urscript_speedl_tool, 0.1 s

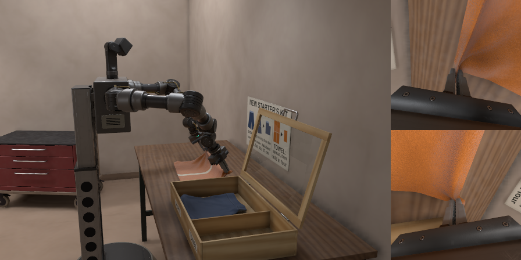R 165 625 1825, 47 87 12, 62 -42 66, 3. L 58 626 2263, 47 88 11, -85 48 -20, 5. Base. Camera 717, 0 22 98, 100 1 0

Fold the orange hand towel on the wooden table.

speedl(in_tool([0.030, -0.056, -0.086, -0.12, -0.10, -0.01]), a=5) # right
rq_move(255) # right
speedl(in_tool([-0.001, 0.050, -0.080, 0.14, 0.04, -0.01]), a=5) # left
rq_move(255) # left
set_base([0.000, 0.000, 0.00])
